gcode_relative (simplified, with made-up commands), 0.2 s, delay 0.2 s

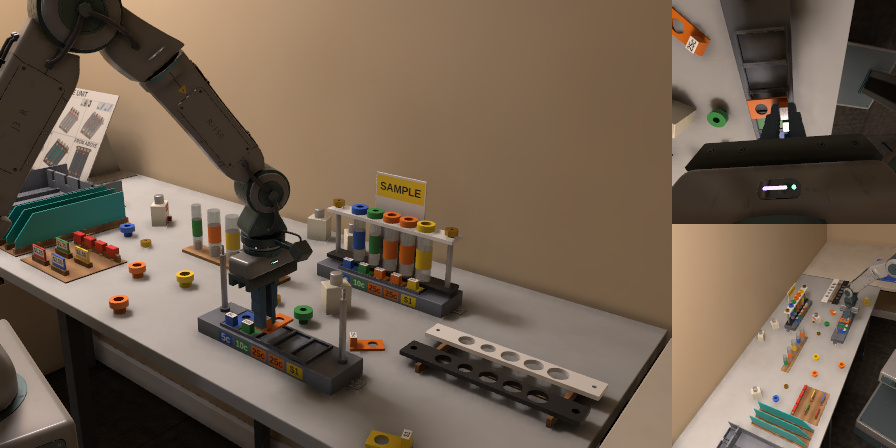R 503 -45 74, 0 0 -100, -97 -24 0, 11. Base. Camera -10 -868 582, 59 74 -33, 78 -62 2

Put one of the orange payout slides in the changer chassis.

G91 G1 X0.5 Y0.1 Z-0.7 A0.0 B0.0 C0.0 S7.0
